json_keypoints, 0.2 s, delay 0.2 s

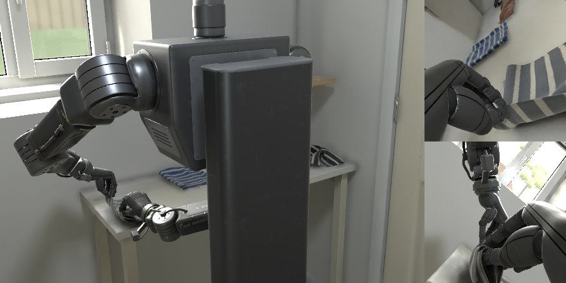R 454 67 853, 81 14 -57, 56 10 82, 0, tips 14 32 106, 20 43 106, 7 44 108, -11 38 103, -24 40 92. L 591 62 853, 6 -20 -98, -27 94 -21, 0, tips 12 -37 102, 17 -47 105, 3 -46 104, -11 -43 103, -24 -45 92. Base. Camera -728 484 1420, 82 -50 -29, -53 -85 -3
{"right": {"points": [356.5, 50.3, 921.5, 447.9, 66.0, 844.8, 459.2, 68.0, 861.2], "thumb": [13.8, 31.8, 106.3], "index": [19.9, 43.1, 105.8], "middle": [6.6, 44.5, 108.4], "ring": [-10.8, 38.1, 102.5], "little": [-23.6, 39.7, 92.2]}, "left": {"points": [584.6, 86.0, 970.3, 588.6, 71.0, 850.9, 594.0, 52.2, 855.1], "thumb": [12.3, -36.6, 102.1], "index": [17.3, -47.3, 104.9], "middle": [2.8, -46.0, 104.1], "ring": [-10.5, -43.1, 102.6], "little": [-23.6, -44.6, 91.7]}, "base": [0.0, 0.0, 0.000]}

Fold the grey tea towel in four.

{"right": {"points": [359.6, 67.8, 900.6, 447.1, 83.5, 819.4, 459.1, 85.7, 835.3], "thumb": [15.2, 60.6, 94.3], "index": [16.1, 30.0, 99.7], "middle": [4.4, 32.5, 102.3]}, "left": {"points": [580.6, 107.2, 943.8, 587.9, 85.6, 825.6, 593.9, 67.3, 831.0], "thumb": [15.4, -50.0, 96.2], "index": [17.3, -37.0, 100.8], "middle": [3.4, -43.3, 103.1], "ring": [-10.5, -43.5, 102.5], "little": [-23.5, -45.2, 91.7]}, "base": [0.0, 0.1, 0.000]}
